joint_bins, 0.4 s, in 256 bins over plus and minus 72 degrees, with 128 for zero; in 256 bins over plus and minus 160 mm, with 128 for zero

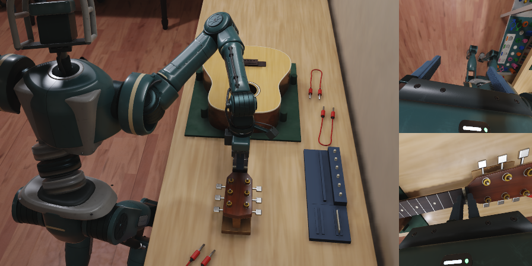R joints 122 28 68 127 -116 -78 -78, 2 -518 120, 0 0 -100, -98 -17 0, 12. L joints -3 133 40 103 -38 106 -142, 308 281 344, 0 0 -100, 0 -100 0, 110. Torso joints 262. Base. Camera -1027 -720 1119, 73 23 -65, 28 -96 -2

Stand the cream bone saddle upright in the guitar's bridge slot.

135 139 125 102 125 123 126 27 128 128 128 128 128 128 128 255 128 128 128 128
